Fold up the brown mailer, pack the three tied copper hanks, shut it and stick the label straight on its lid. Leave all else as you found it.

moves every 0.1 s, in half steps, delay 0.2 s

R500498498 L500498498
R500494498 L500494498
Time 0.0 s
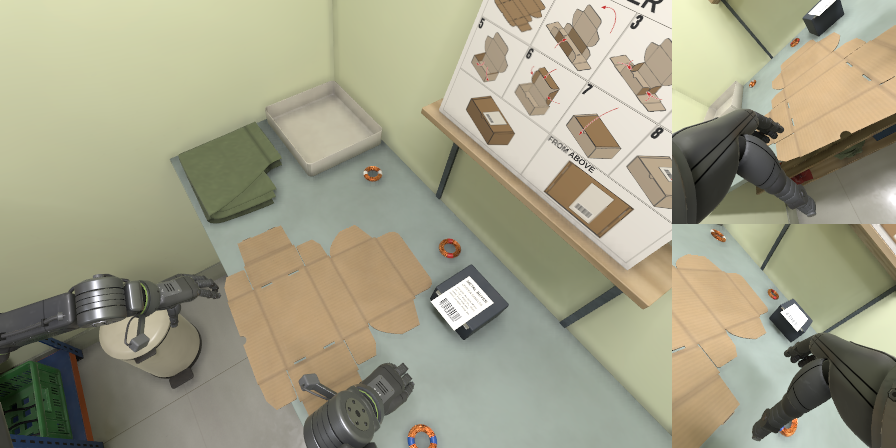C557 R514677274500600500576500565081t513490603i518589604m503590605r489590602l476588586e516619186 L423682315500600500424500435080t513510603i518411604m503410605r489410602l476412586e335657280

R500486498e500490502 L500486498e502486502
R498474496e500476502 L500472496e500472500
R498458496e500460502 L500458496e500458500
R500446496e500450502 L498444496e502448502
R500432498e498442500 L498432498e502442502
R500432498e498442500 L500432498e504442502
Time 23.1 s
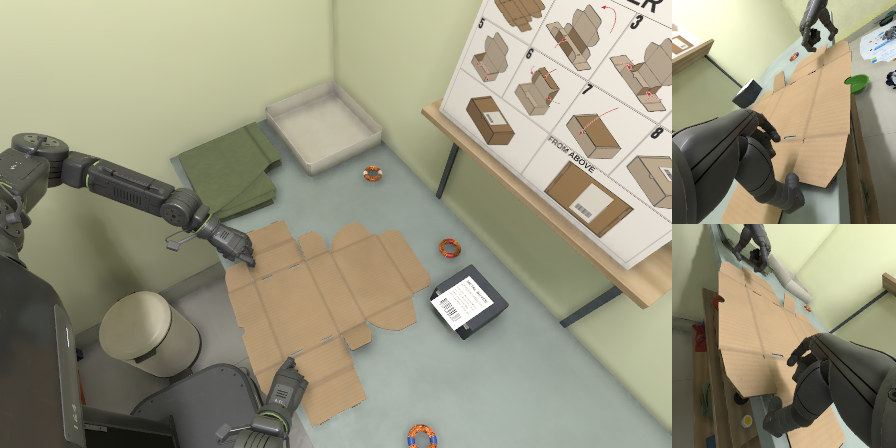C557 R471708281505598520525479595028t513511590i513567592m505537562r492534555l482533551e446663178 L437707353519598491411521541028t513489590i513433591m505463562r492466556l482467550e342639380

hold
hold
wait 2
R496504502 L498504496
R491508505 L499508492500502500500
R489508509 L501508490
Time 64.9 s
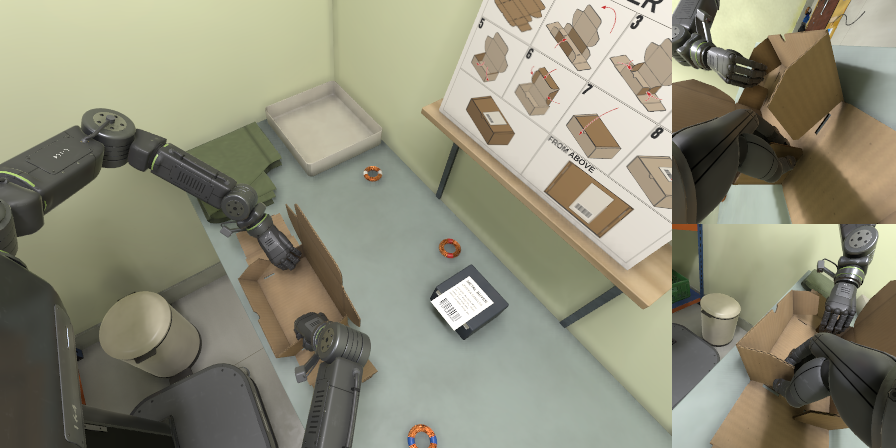C557 R480702302486598486449505586000t513536602i517546604m504547604r490548602l476547592e480650219 L465707354533594512453505588000t513465603i517454605m504454604r490455602l476455592e379631387

R512530503t501514494r500498499
R510530503
R508530503
R504524502t501514494m500494497 L498504500503498494500
R502518500 L494506499510498483500
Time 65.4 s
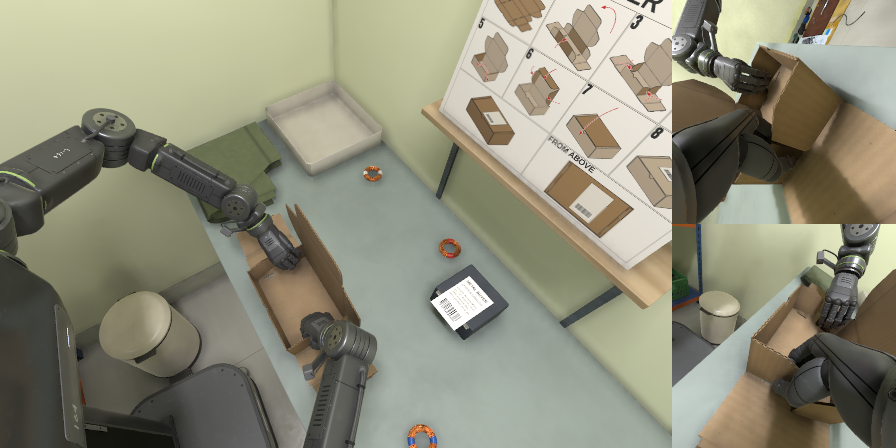C557 R482706303485598486450505586000t513536602i517546604m504547604r489548602l476547592e479651222 L465707354533594512453505588000t513464602i518454605m504454604r490455602l477455592e379631387

L492508499517498471500
Rr500500501 L490508499521498466500
R500508498 L490508497521498466500
L492508495521498466500
Rr500496498 L493508491525496470500
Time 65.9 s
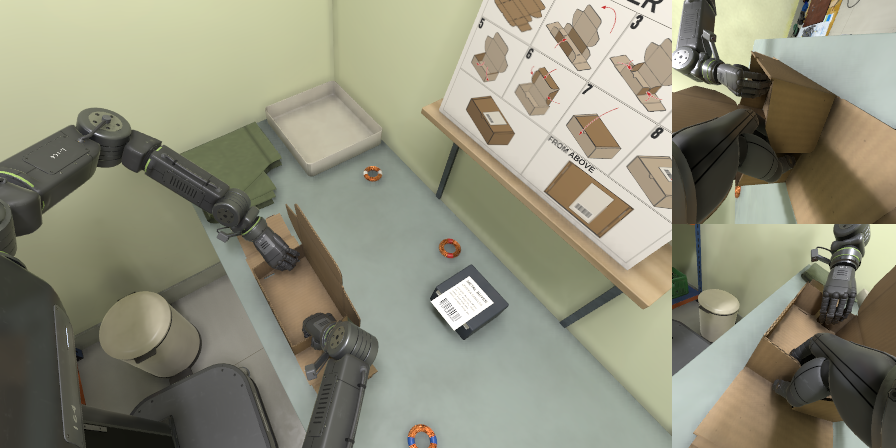C557 R483708303486598486450505586000t513536602i517546604m503547604r489547602l476547592e478651223 L465707354547586521453504588000t513464602i518454605m504454604r490454603l476454592e375632387

L497508492530490475500
L499506494528486482500
Rt502514493i500493497r501499500
L498504502511492495500
hold
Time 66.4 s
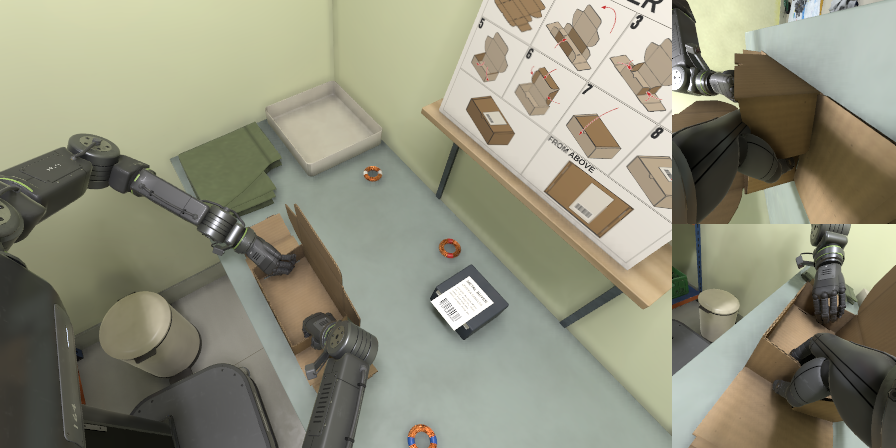C557 R483708303486598486450505586000t513536602i517546604m503547604r489545601l476547592e478651223 L465707353559571537449498586000t512465603i518454605m504454604r490455602l477455592e364647381

hold
Lt503483492l500499500
Rt501511496i499495498m500496498r500499500
Rt500504499i500498500m500499500
Rt500499500i500501500m500501500r500501500l500501500
Rt500499500i500501500r500502500l500502500
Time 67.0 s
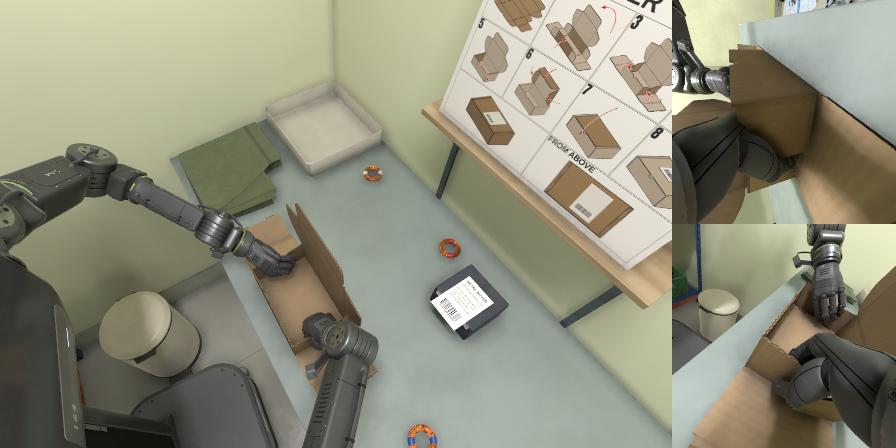C557 R483708303486598486450505586000t513535602i518546604m503547604r490546602l476547592e478651223 L465707353559570540447496585000t512465603i518455605m504454604r490455602l477455592e363648380

Rt500499500i500502500m500502500r500503500l500503500
Rt500498500i500502500m500503500r500504500l500503500
Rt500494500i500506500m500507500r500505500l500506500
Rt500491501i500506501m500509501r500512501l499509500
Ri500505501m500510502r500513501l500507500
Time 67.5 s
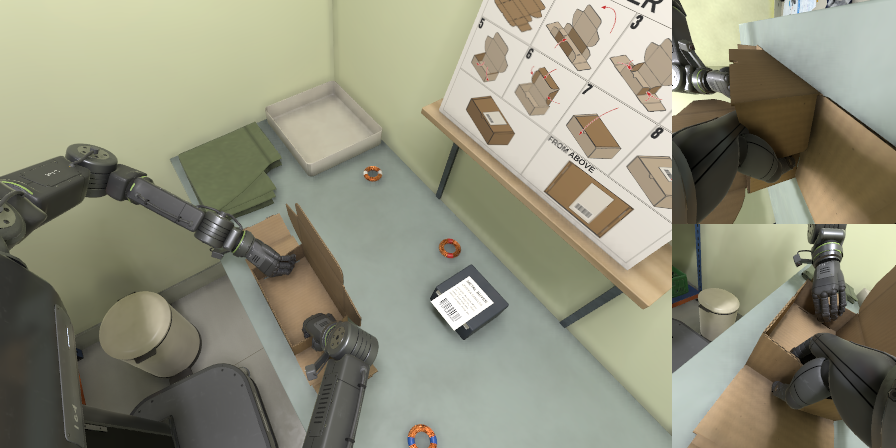C557 R483709303486598486450505586006t513532602i518550604m503549603r490547601l476551592e478651222 L465707353559570540447496585000t512465603i518454605m504454604r490455602l477455592e363648380

Rt500494501i500503501m500509502r500512501l501505500 Lt504483492l500501500
R498498500t500495501i500504500m500510502r499512501l501504500
R500472502t500496501i500504500m500510502r499510501
R504444504m500508503r499508501e518474500
R510420505m500501501r500499501e530454497
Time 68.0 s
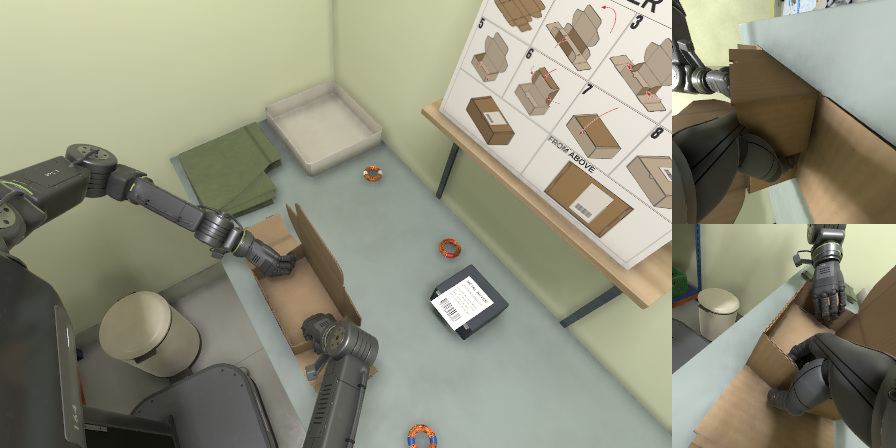C557 R483707303486598486450505586025t513522604i518557605m503562605r490564602l477560592e479651222 L465707353559570540447496585000t513465603i518454605m504454604r490455602l477455592e363648380

R514416499504500498500t500499500m500496499r500494500e531450487
R524422480521504494500m500494499e521464446
R536434457541508488500e497490399
R548450434560514481500
R555464421566514480500t500498500i500502500m500501500r500501500l500502500
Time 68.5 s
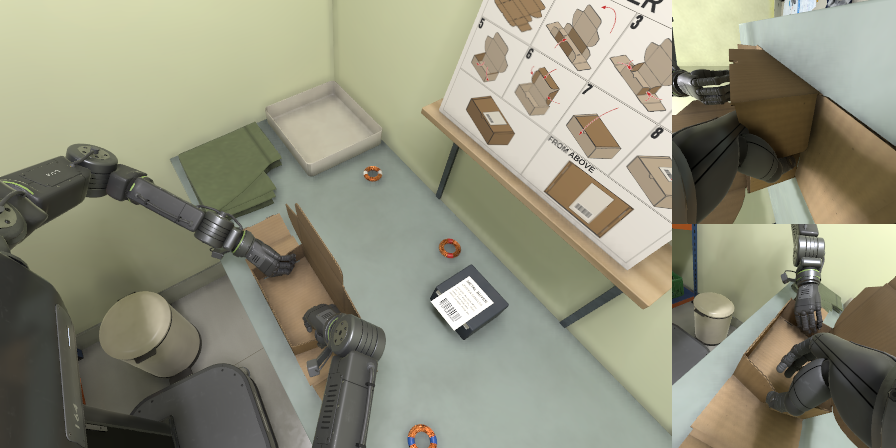C557 R487691302489599496451498587026t513520604i518559605m503559605r489560602l477561592e483644214 L465707353559570540447496585000t513465603i518455605m504454604r490455602l477455592e363648380

R561484409563510488500r500501500
R563502401555502497500l500501500
R564520395548494506500
R559530399541490510500
R543524426530492507500
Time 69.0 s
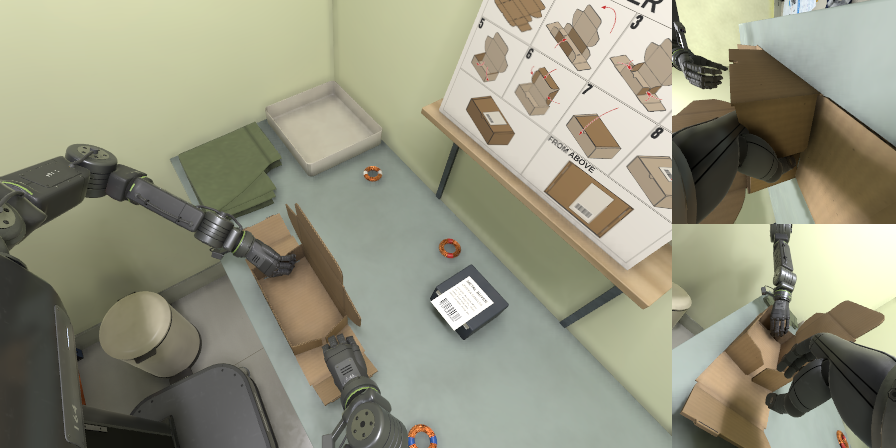C557 R500688285496592538455464582029t513518604i518560605m503560605r489561602l477562592e473647190 L465707353559570540447496585000t513465603i518455605m504454604r490455602l477455592e363648380

hold
R505506484506500501500
hold
hold
Lt505482492i499512494m500503499r500502499l500501500
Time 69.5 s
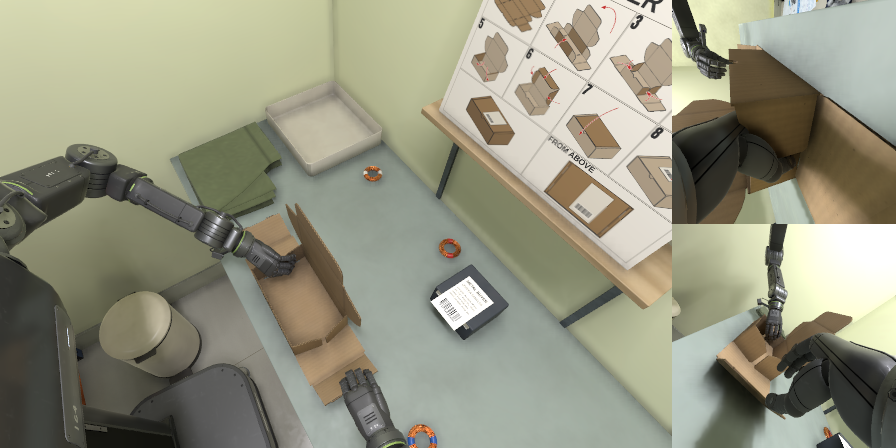C557 R505691276492586550453453575030t513518604i518560605m503560605r489561602l477562592e470650187 L465707353559570540447496585000t513465603i518455605m504454604r490455602l477455592e363648380

hold
hold
R498500502
L498506502
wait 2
R495530506508498505500
R495558512515496509500
R490568519515496509500
R486558523t500502500i500499500m500497500r500497500l500498500
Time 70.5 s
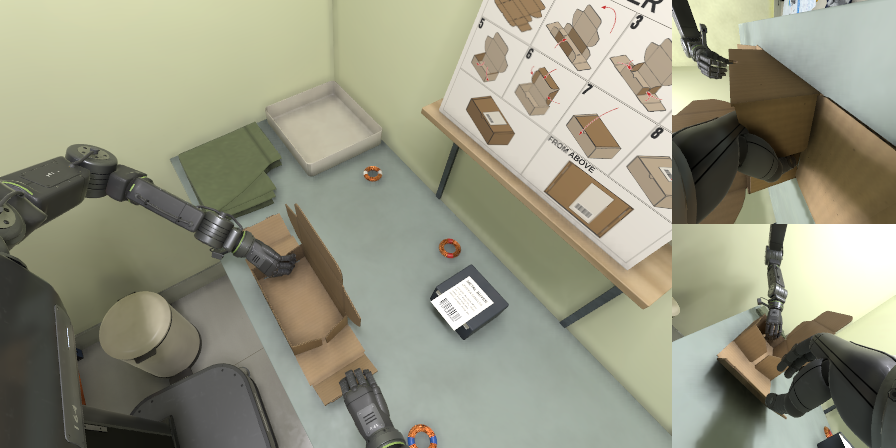C557 R504693276491585552454450573030t513518604i518560605m503560605r489561602l477562592e469653190 L465707353559570540447496585000t514465603i518455604m504454604r490455602l477456592e363648380

R482538524t500505500i500496500m500495500r500495500l500495500
R482524526m500495500
R481514528t500504500m500495500r500495500l500495500e501506514
R481512528t500504500i500497500
R486506521i500497500
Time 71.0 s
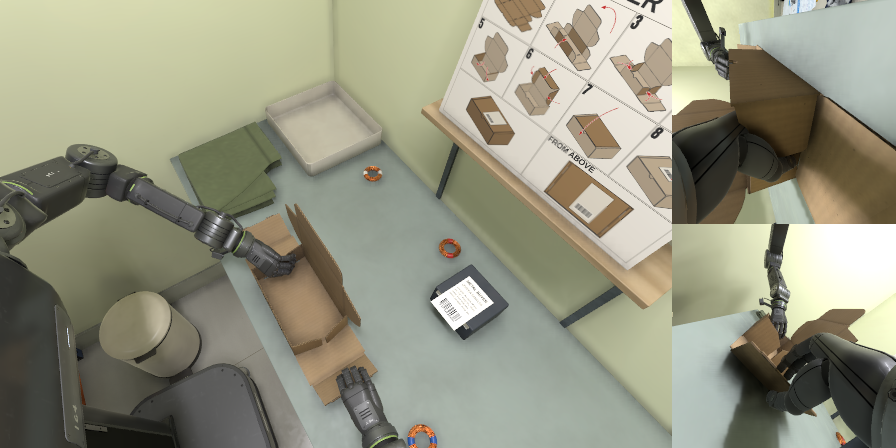C557 R502703281487582556454445570021t513523604i518557605m503556605r489556602l477558592e467658196 L465707353559570540447496585000t514465603i518455604m504454604r490455602l477456592e363648380

Rt500499500i500501500
Rt500506498i499498499m500498499
Rt500501500i500499500m500498500r500498500l500497500
Rt500503501i500497501m500495500r500495500l500494500
Rt500497501
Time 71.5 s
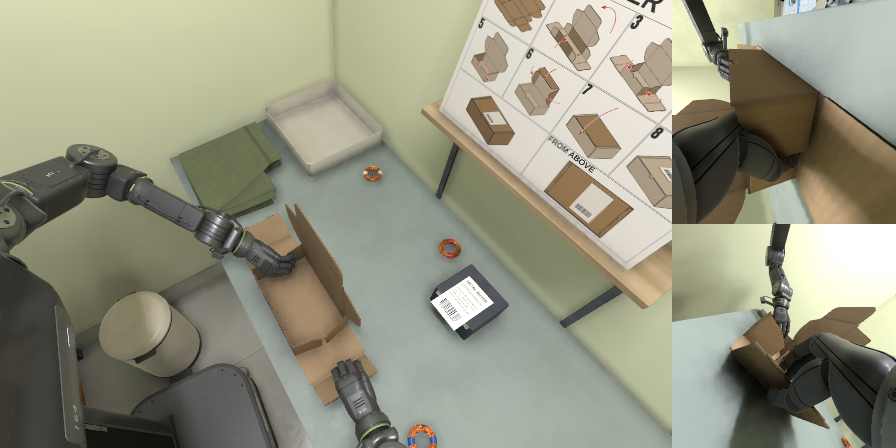C557 R500705285487582556454445570014t513527604i518555604m503552605r489553602l477555592e468659197 L465707353559570540447496585000t514465603i518455604m504454604r490455602l477456592e363648380

Rt500497500i500496500m500495500r500495500l500494500
Ri500494500m500495500r500495500l500494500
Ri500494500m500495500r500495500l501495500
Ri500495500m500496500r500495500
Ri500494500m500497500
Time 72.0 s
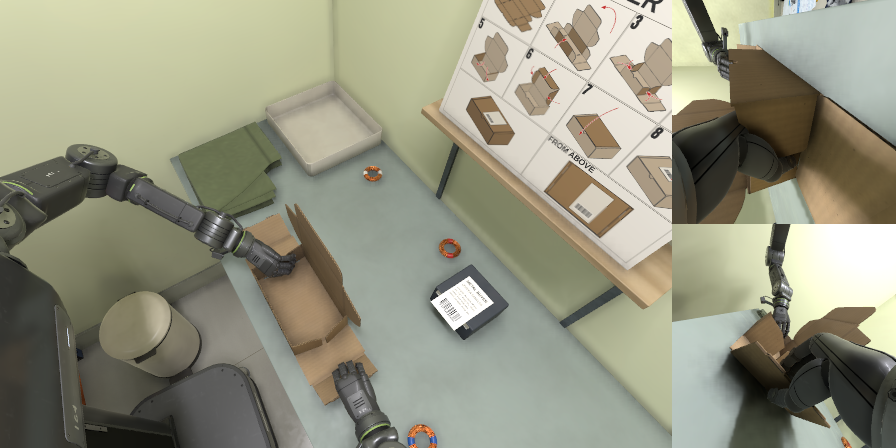C557 R500705285487582556454445570011t513524604i518549606m503545605r489546602l476546592e468659197 L465707353559570540447496585000t514465603i518455604m504454604r490455602l477456592e363648380

Rt500505499i500497499m500499499
Rt501516496i499492497m500496498
Rt500505500i500497499m500499500
Rt500502500i500496499r500498500l500497500
Rt501512496i499491496m501497498r500496500l500496500 Lt504482491m500504498
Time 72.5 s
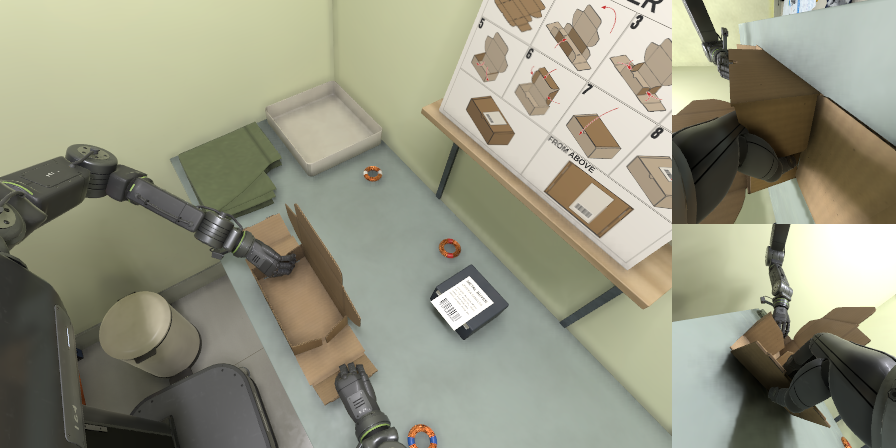C557 R500705285487582556454445570000t513529603i517541605m503541604r489542602l477544592e468659197 L465707353559570540447496585000t514465603i518455604m504454604r490455602l477456592e363648380

Rt503524489i498486493m501495496
R498496500498500498500t503527487i498484492m500494496
R496482504492500495500i498483492m500494497r501496498
R493464509487502493500t503524488r502495497
R489452515483504490500
